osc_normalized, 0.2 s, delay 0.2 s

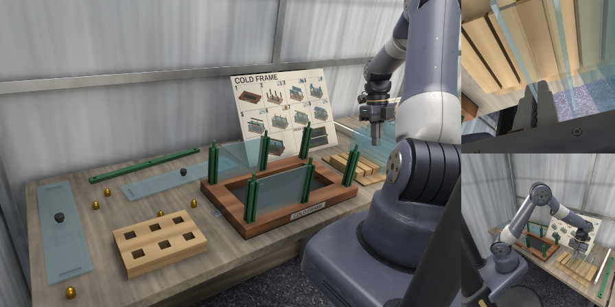R 360 -337 103, -30 2 -95, -7 -100 0, 3. Base. Camera -154 569 504, 74 -49 -46, -53 -85 6

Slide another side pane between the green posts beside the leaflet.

[0.006, 0.009, 0.126, 0.000, 0.000, 0.000, 1.00, 0.000, 0.000, 0.000]
